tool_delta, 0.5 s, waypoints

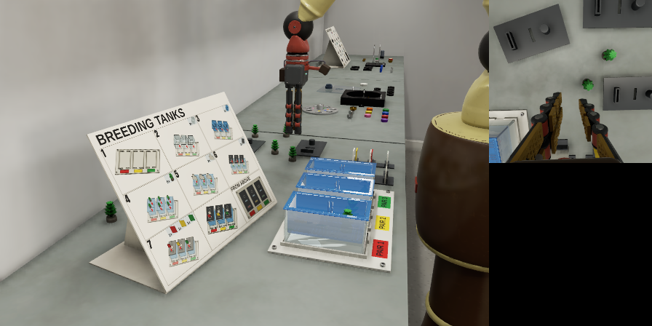R 146 352 1284, 0 100 -2, 30 2 95, 28. Base. Camera 479, 0 34 94, 100 1 0

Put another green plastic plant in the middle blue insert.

R517538535498501500500 B500500500
